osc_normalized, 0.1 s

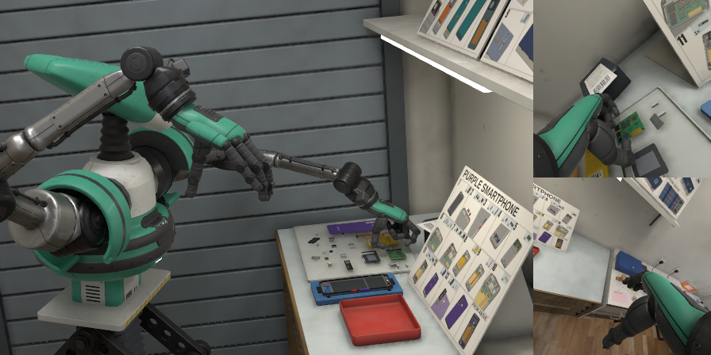R 414 -413 1301, 0 0 -100, 100 0 0, 96, tips 15 -12 123, 21 106 124, 4 106 125, -13 107 122, -28 104 102. L 546 454 874, 1 0 -100, -95 -30 -1, 30, tips 17 -16 107, 16 -78 107, 6 -44 74, -10 -40 66, -21 -39 60. Base. Camera 797 -1554 1650, -26 93 -27, 96 25 -9

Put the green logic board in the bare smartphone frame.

[0.000, 0.000, 0.000, 0.000, 0.000, 0.000, -1.00, 0.000, 0.000, 0.000, 0.000, 0.000, 0.000, 0.000, 0.000, 0.000, 0.000, 0.000, 0.000, 0.000, 0.000, 0.000, 0.000, 0.000, -0.026, 0.000, 0.000, 0.000, 0.38, 0.000, 0.000, 0.000, 0.000, 0.000, 0.000, 0.000, 0.000, 0.000, 0.000, 0.000, 0.000, 0.000, 0.000, 0.000, 0.000, 0.000, 0.000]
